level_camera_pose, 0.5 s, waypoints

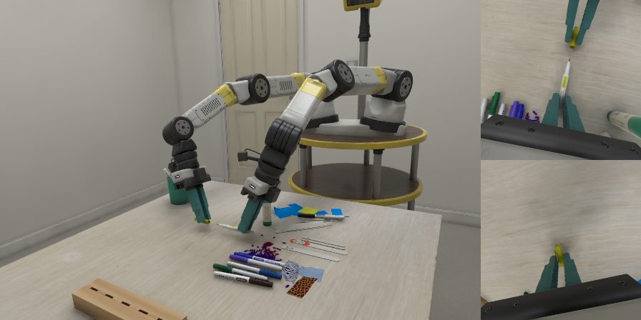R -125 388 906, 25 92 -31, 54 13 83, 13. L -6 387 830, -40 91 6, 53 18 83, 11. Camera 424, -1 24 97, 100 5 0
R469597476525592469554513583013 L499597458460591506553518583011

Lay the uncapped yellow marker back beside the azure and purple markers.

R470600479526592471554511583000 L507592437459589480551540576000
